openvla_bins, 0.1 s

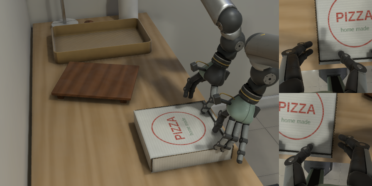R 197 29 1241, -40 82 40, -37 -55 75, 69, tips 0 -44 145, 23 43 146, 0 43 147, -23 102 129. L 239 131 1083, -41 79 45, -8 -52 85, 70, tips 0 45 145, 23 -43 147, 0 -43 147, -23 -103 129. Base. Camera 791, -1 -83 -56

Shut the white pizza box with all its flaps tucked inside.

128 127 127 128 128 128 142 128 127 128 128 128 128 128 128 128 128 128 128 128 127 127 128 128 128 142 128 128 128 128 128 128 128 128 128 128 128 128 128 128 128
